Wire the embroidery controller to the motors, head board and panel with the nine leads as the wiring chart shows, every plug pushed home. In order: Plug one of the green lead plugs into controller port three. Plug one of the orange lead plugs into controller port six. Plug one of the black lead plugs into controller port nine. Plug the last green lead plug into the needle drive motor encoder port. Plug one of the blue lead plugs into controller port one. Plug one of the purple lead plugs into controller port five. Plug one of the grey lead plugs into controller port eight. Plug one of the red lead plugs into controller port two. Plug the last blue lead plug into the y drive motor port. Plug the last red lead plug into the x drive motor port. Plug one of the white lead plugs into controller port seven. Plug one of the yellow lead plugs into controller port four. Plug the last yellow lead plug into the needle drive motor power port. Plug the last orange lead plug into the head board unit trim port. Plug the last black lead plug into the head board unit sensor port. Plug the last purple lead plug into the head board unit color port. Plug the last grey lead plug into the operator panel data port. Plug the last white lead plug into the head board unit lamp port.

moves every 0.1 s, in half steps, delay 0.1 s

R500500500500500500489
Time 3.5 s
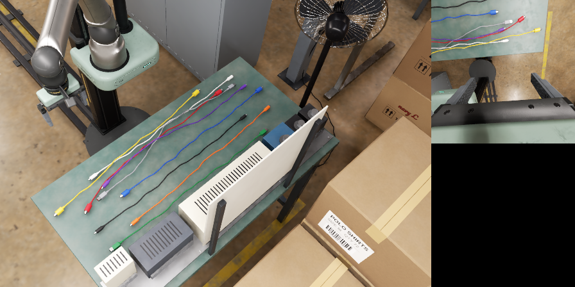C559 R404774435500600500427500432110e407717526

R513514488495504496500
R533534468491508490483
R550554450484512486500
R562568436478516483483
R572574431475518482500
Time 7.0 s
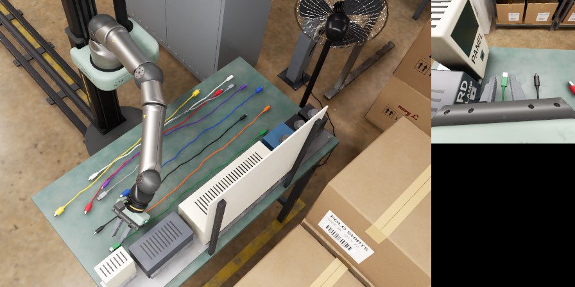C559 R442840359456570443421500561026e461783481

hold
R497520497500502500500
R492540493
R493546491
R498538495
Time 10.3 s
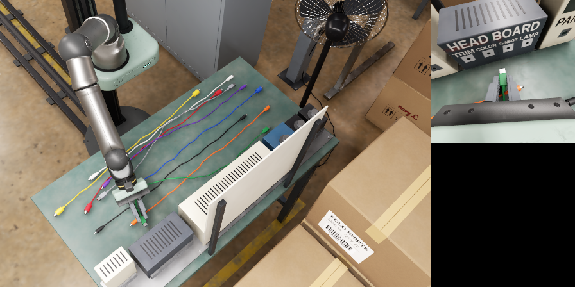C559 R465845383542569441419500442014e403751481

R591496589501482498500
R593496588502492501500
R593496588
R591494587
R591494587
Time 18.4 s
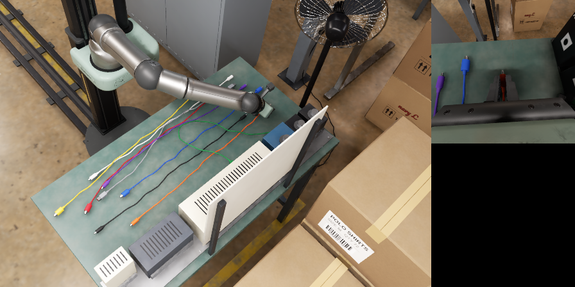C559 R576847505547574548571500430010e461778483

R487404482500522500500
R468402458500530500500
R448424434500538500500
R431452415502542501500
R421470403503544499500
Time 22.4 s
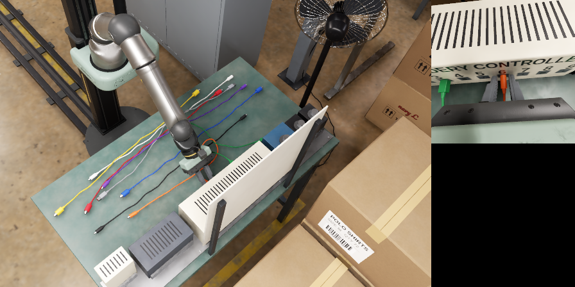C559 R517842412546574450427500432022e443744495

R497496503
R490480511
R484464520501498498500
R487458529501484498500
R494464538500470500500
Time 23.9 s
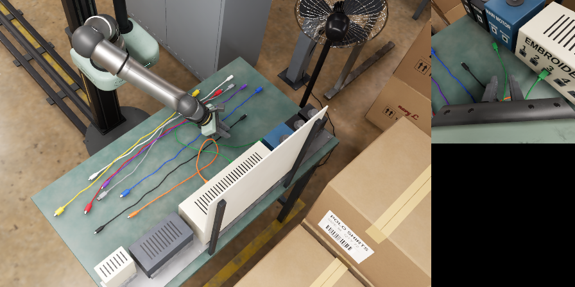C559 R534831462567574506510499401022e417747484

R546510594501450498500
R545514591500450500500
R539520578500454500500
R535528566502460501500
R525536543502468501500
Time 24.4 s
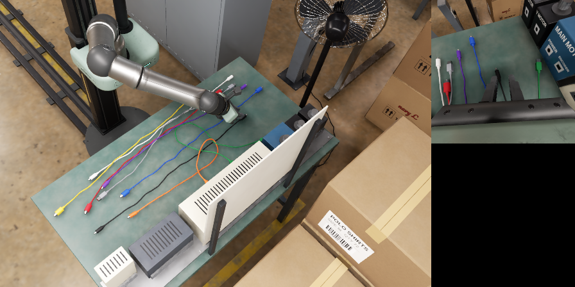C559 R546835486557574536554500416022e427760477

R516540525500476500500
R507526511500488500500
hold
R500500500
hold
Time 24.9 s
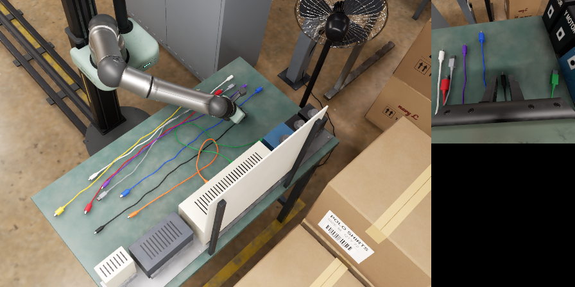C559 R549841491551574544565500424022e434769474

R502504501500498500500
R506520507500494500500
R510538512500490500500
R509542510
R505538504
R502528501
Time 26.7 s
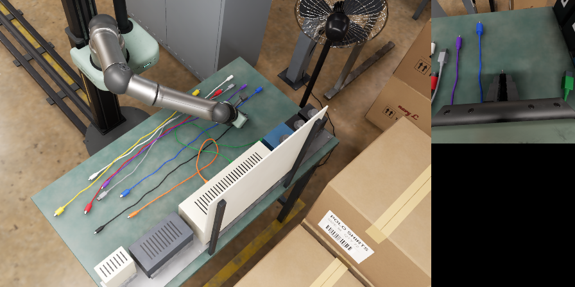C559 R551849493548574546569500428011e438774473

R516426485500510500500
R511410470500516500500e486454516
R499406451500524500500
R473424428500532500500
R450444415501538498500
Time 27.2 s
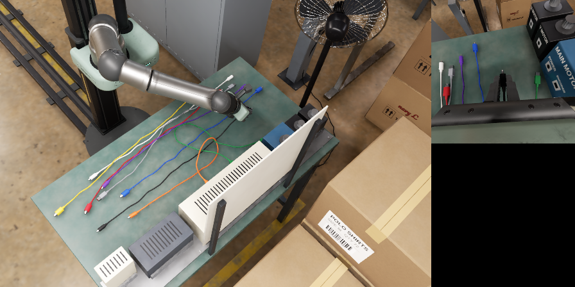C559 R551827482556575536554500416011e431761477

R432464407501540498500
R426478406500540500500
R424486406500540500500
R423488403500540500500
R423492403500540500500
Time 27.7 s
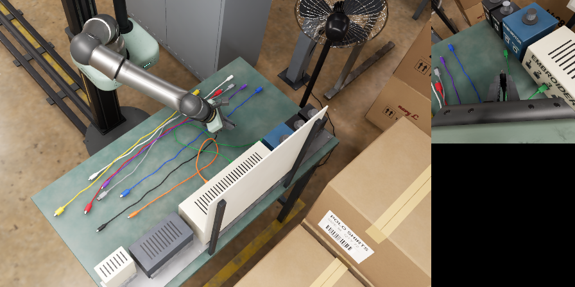C559 R530820455566574512518500402011e412749482

R424496406500542500500
R421504403500544500500
R421510403500544500500
R422516405500544500500
R422520405498544499500
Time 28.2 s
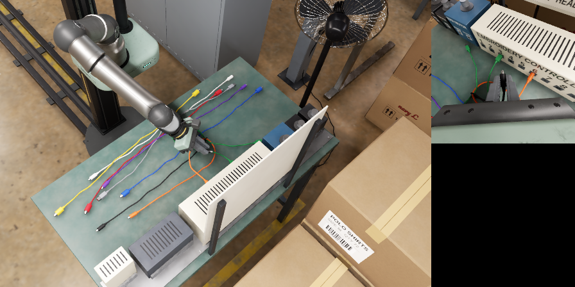C559 R509822429566574484476501403011e402743487

R421522403497544501500
R423526403499544502500
R430536406500546500500
R441546412500546500500
R469558433498538499500
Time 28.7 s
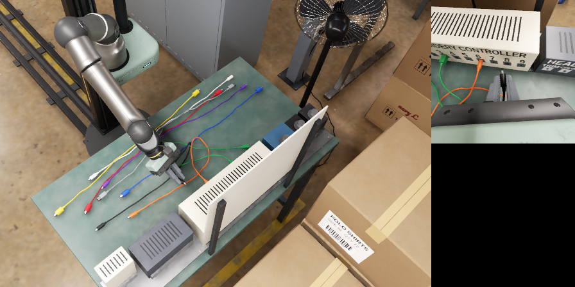C559 R488831403553574458438501422011e406743487

R501564458497528501500
R517552470499516502500
R523534479499508502500
R513518488
hold
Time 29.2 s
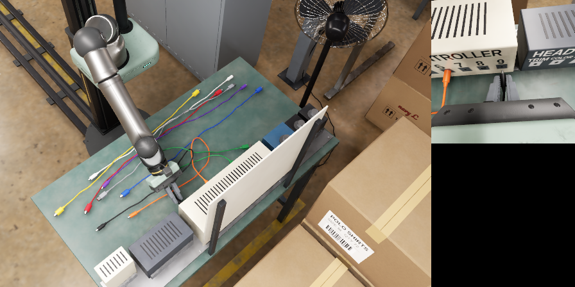C559 R491843394546573450427500432011e419748483

hold
hold
hold
R503500497
R507500492
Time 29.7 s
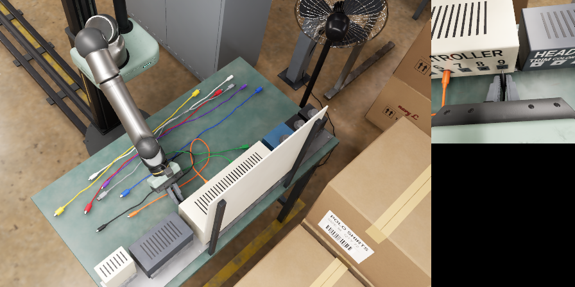C559 R491842394546573450427500432011e419748483

R510500491
R510500489
R516500487
R519500484
R516500485
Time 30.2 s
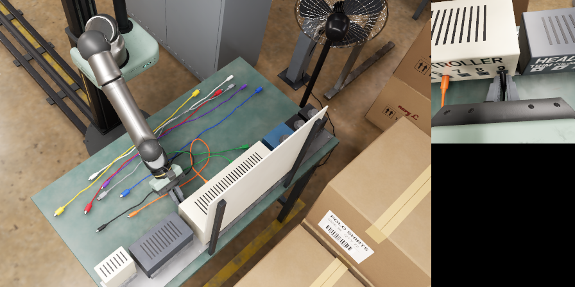C559 R493842392546574451427500432011e422750482

hold
hold
R506500496
R503500499497500497510
hold
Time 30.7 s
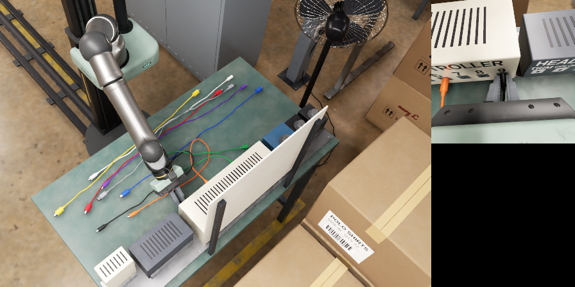C559 R493842391546574450427500432021e422750482

R500502500
hold
R497496501
R492478510
R486462520500498500500
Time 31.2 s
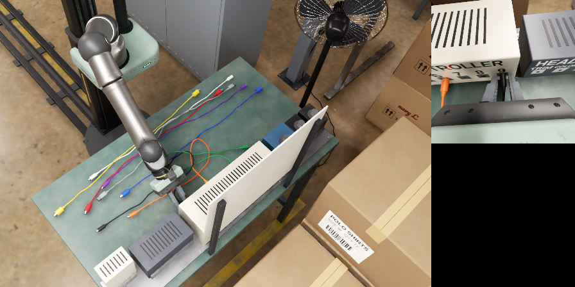C559 R493841392546573450427500432021e420749483

R494454540500486500500
R510460559502474501500
R535472579502468501500
R559484594500466500500
R570490598500464500500
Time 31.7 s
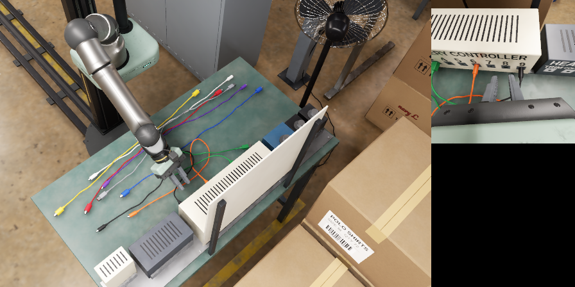C559 R497832407555574460442500419021e412743487

R573494597500464500500
R577498597502466501500
R582500594502466501500
R587502588500466500500
R589506582500466500500
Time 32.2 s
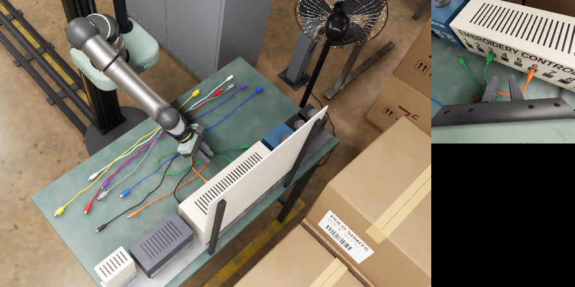C559 R521831436565574482474500403021e415743487

R592510579502466501500
R593514573502466501500
R585520564500468500500
R572528552500472500500e543552471
R551536534500476500500e532554471
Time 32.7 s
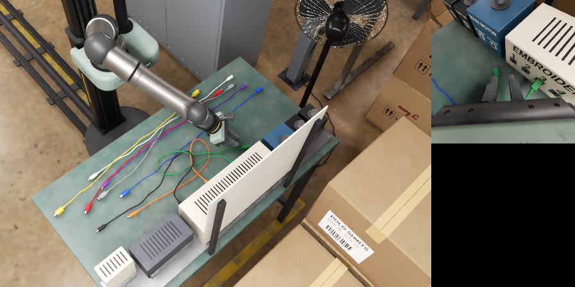C559 R543835454567574502503500400021e426751482

R530540516500482500500e524548477
R515524506e511528487
R504508501
hold
hold
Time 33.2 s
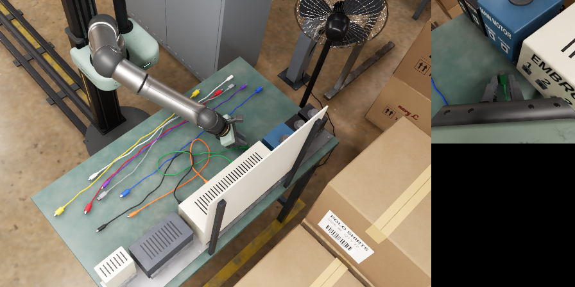C559 R549841457566575509513500401021e431761477

hold
hold
R506518502500488500500
R511538504500476500500
R511546504500482500500
R507538505
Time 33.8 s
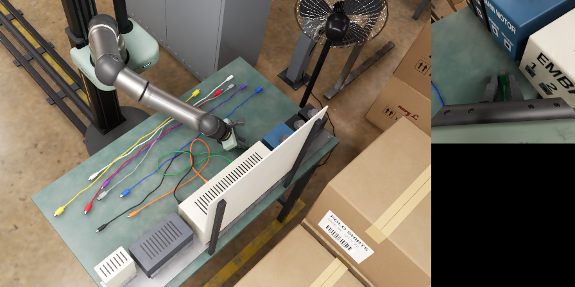C559 R551848458565574516524500403021e433770473

R501528503
R501520498
R502508501
hold
R500500500
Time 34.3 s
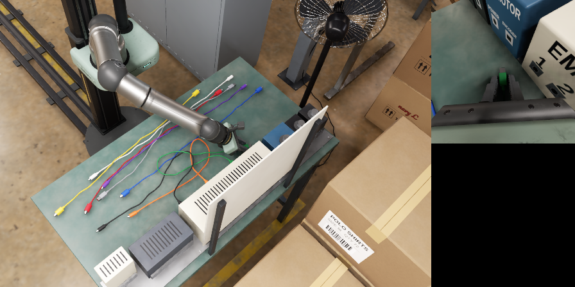C559 R551852458565574516524500403021e434772472

R498500499500500500479
hold
R500500500
hold
hold
hold
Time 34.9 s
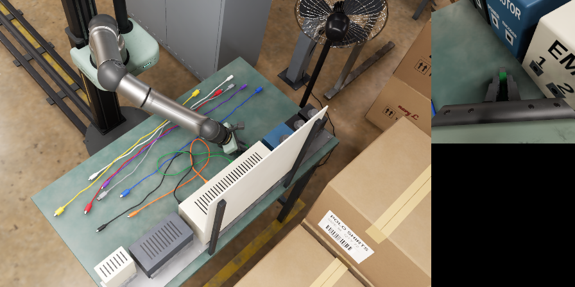C559 R551852458565574516524500403014e434772472

R500484500
R500466500500502500500
R497444503500512500500
R495432509500524500500
R500442517500536500500
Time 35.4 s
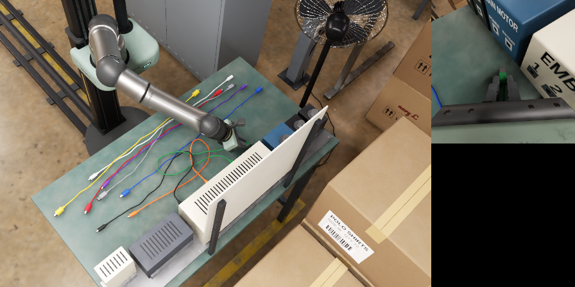C559 R551845458565574514520500402014e433766475

R509464522500546500500
R515478523500552500500
R515484523500552500500
R515488518500548500500
R513492516498542499500
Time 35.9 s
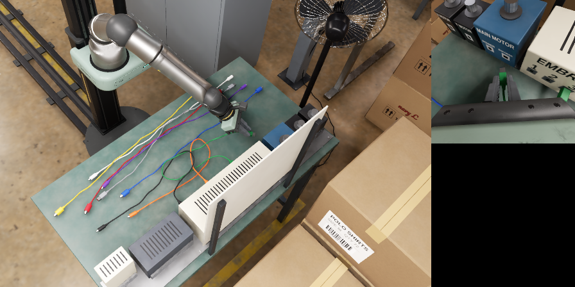C559 R553835464565574483474501404014e448738504

R513494516497540501500
R514498514499538502500
R515500512499538502500e571500607
R517510506499538502500
R522530498497536501500
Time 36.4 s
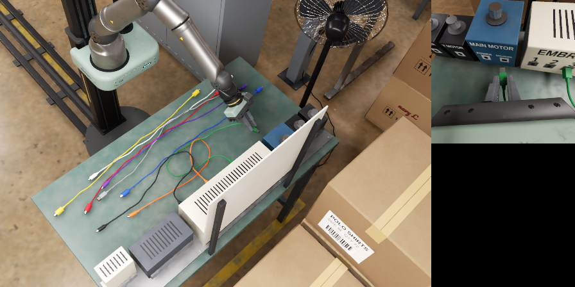C559 R557834468556574462443501418014e464735528

R527540484498528499500
R527536478498516499500
R520526480499506502500
R510514489
hold
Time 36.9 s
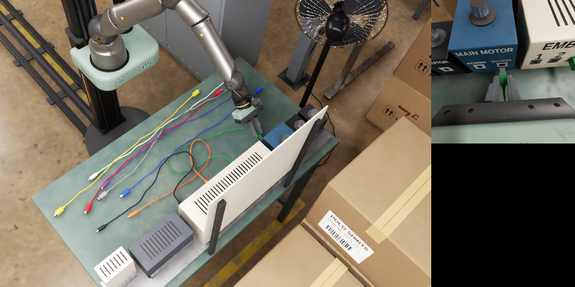C559 R563841464546574451427500432014e479745540

hold
hold
R501502496
R505500493
R510500491
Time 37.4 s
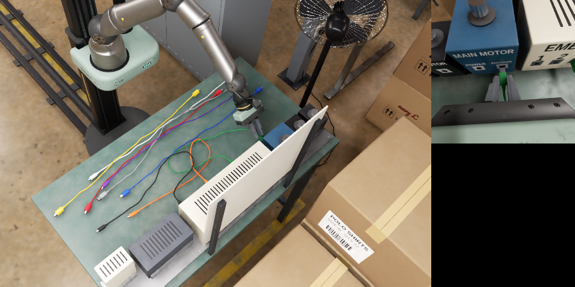C559 R564842463546574451427500432014e480746539

R512500490
R516500485
R521500478
R518500481499500497500
hold
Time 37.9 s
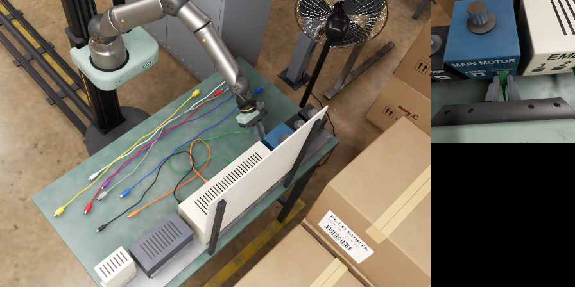C559 R567842461545575451427500432014e481748535

R510500489
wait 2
R505500493
R501500498497500497510
R500500500497500497509
hold
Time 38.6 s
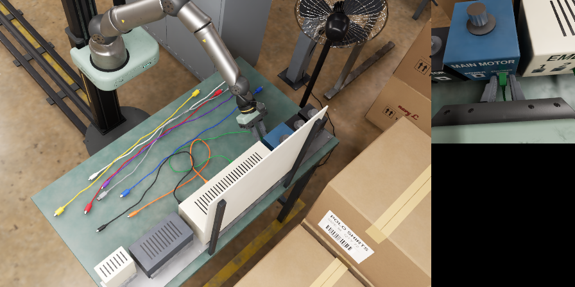C559 R567842460546574451427500432024e481748536

R500500500500500500500
R497496501
R490480509
R483462517500502500500
R468458512500516500500
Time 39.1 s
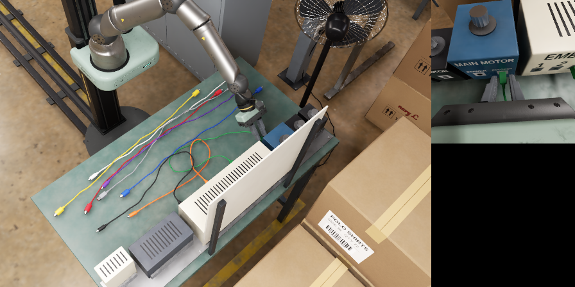C559 R565837462546574450427500432023e479744539

R451464501500532500503
R422472480500540500500
R396478457500544500500
R384486444499544502500
R384492444499540502500
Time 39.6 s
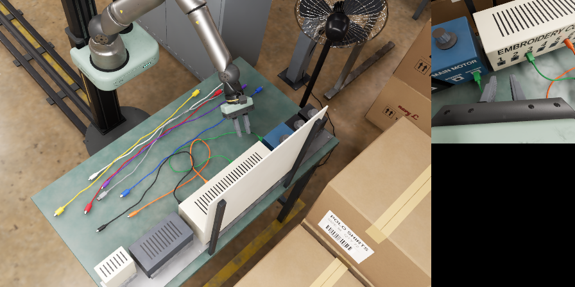C559 R541830455526574437407500462026e477740552

R383494442500540500500
R382492439500540500500
R385496442499540502500
R385498442500540500500
R384500444502540501500
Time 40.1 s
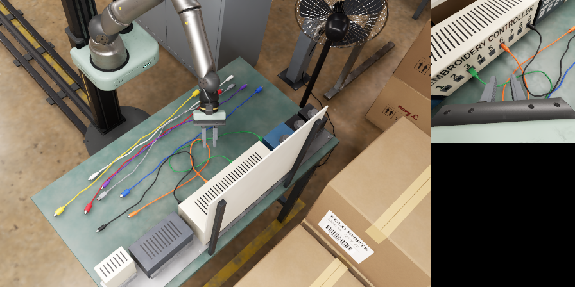C559 R509829439501574433400501499026e477740551

R382502444502540501500
R384506444499538502500
R386508445499538502500
R386508445500538500500
R386510445500538500500
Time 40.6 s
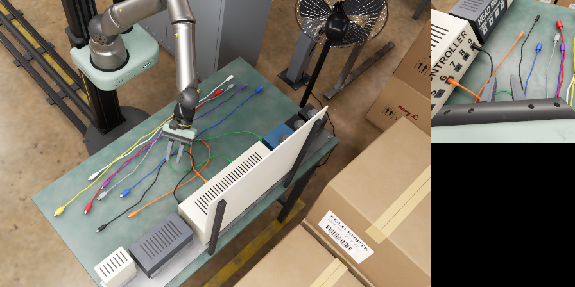C559 R477830424476574437407500536026e479744539

R386510445500540500500
R390514446500540500500
R399520450500538500500
R415528458500536500500
R441536470500532500500
